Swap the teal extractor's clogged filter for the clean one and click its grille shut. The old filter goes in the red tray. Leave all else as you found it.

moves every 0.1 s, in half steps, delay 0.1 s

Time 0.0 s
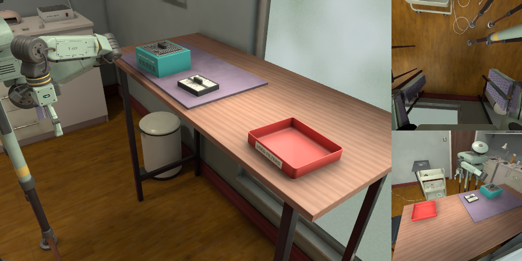C532 R389627464501600500439500579120e417593546

hold
R500494500
R500480500e500482500
R500464500e500464500
R499456498e500456500
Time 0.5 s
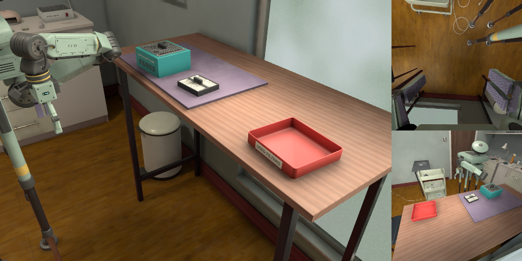C532 R389623464501600500439500579120e417591546

R500452500e499454498
R500456500e500458500
R500466500e501462502
R500486500e501478502
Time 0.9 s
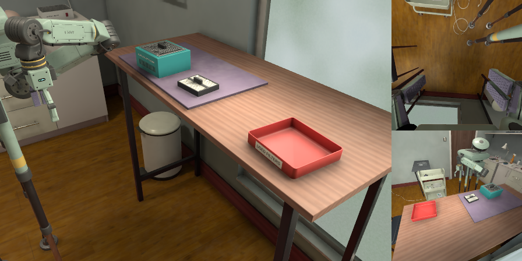C532 R389613464501600500439500579120e417579546

hold
hold
hold
hold
R500498500
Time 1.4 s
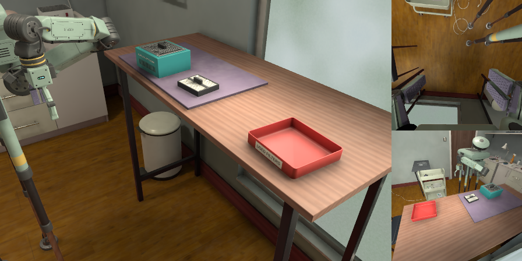C532 R389613464501600500439500579120e417579546

B501497500
B503492500
B505485500
B507478500
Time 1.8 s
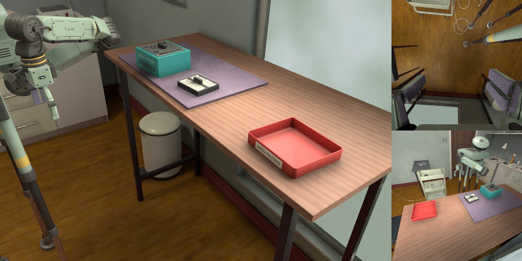C532 R391612463501600500439500579120e418578545

B510473500
B512468499
B512465499
B513462500
